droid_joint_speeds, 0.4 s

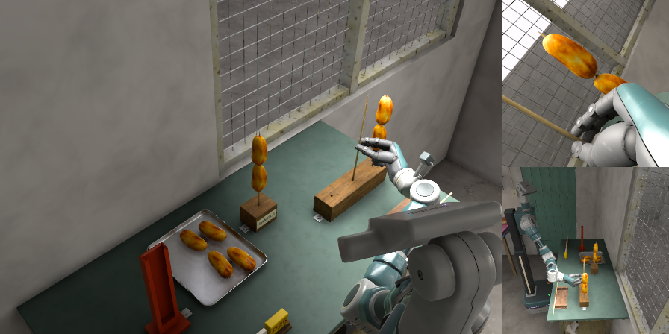R joints 26 17 81 85 58 -61 19, 439 -669 1036, 98 18 3, 18 -98 -4, 1, tips 15 37 125, 24 53 126, 6 54 125, -10 41 61, -21 40 55. Torso joints 743. Base. Camera 20 372 1930, 45 -59 -67, -80 -60 0

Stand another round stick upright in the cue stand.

[-0.04, -0.03, 0.07, -0.18, 0.15, 0.06, -0.25, 1.00, 0.000, 0.000, 0.000, 0.000, 0.000, 0.000, 0.000, 0.000, 0.000, 0.000, 0.000, 0.000, 0.000, 0.000, 0.000, 0.000, 0.000, 0.000, 0.000]
